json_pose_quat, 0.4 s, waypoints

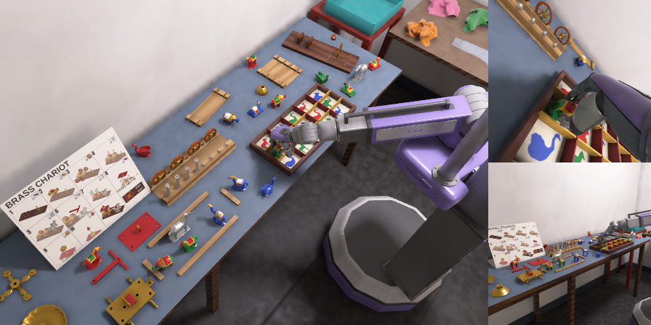R 450 481 56, 6 -12 -99, 96 28 2, 25, tips 15 27 122, 24 67 123, 7 67 123, -8 29 72, -16 29 62. Base. Camera -293 1215 1405, 46 -35 -82, -55 -84 5
{"arm": {"position": [0.450, 0.481, 0.056], "rotation": [0.061, 0.601, 0.797, -0.031], "gripper": 0.025, "thumb": [0.015, 0.027, 0.122], "index": [0.024, 0.067, 0.123], "middle": [0.007, 0.067, 0.123], "ring": [-0.008, 0.029, 0.072], "little": [-0.016, 0.029, 0.062]}, "base": [0.000, 0.000, 0.000]}

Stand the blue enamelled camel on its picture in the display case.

{"arm": {"position": [0.450, 0.482, 0.060], "gripper": 0.028, "thumb": [0.015, 0.025, 0.122], "index": [0.024, 0.068, 0.123], "middle": [0.007, 0.069, 0.123], "ring": [-0.009, 0.031, 0.077], "little": [-0.017, 0.031, 0.068]}}
